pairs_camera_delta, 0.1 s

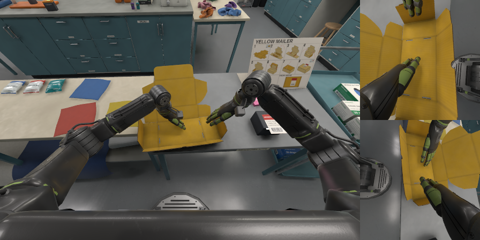R 215 30 580, 37 73 58, -75 -13 65, 30, tips 55 104 74, 27 143 97, 5 153 102, -17 145 97, -40 123 85. L -59 64 663, -32 83 45, -65 16 -75, 29, tips 56 -104 74, 27 -143 97, 4 -152 103, -18 -142 100, -40 -123 85. Base. Head 0 54. Camera 1428, 0 -58 -81

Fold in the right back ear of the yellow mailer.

R: position x=+26 y=-37 z=+22 rotation rx=-1.1 ry=+3.7 rz=+1.1 grip=+1 thumb thumb_x=-1 thumb_y=+0 thumb_z=+0 index index_x=+0 index_y=-1 index_z=+1 middle middle_x=+0 middle_y=+0 middle_z=+1 ring ring_x=+0 ring_y=+1 ring_z=+0 | L: position x=-2 y=-1 z=+10 rotation rx=+4.0 ry=+0.7 rz=+4.0 grip=+1 thumb thumb_x=+1 thumb_y=+0 thumb_z=+0 index index_x=+0 index_y=+0 index_z=+0 middle middle_x=+0 middle_y=+0 middle_z=-1 ring ring_x=+0 ring_y=-2 ring_z=-2 little little_x=+0 little_y=+1 little_z=+1 | base forward=+0 left=+0 turn_left=+0.0
